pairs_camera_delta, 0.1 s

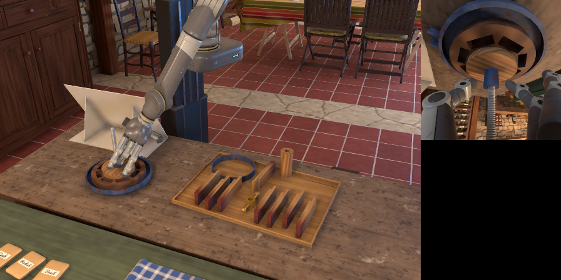R -346 59 1664, -57 73 37, 4 48 -88, 59, tips 0 -41 175, 30 109 169, 0 41 178, -30 109 169. Base. Camera 957, -2 -87 -49

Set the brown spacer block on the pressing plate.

position x=+22 y=-27 z=-15 rotation rx=+0.0 ry=+0.1 rz=+0.1 grip=+8 thumb thumb_x=+0 thumb_y=-5 thumb_z=+0 index index_x=+0 index_y=+14 index_z=-10 middle middle_x=+0 middle_y=+3 middle_z=+0 ring ring_x=+0 ring_y=+14 ring_z=-10 | base forward=+0 left=+0 turn_left=+0.0
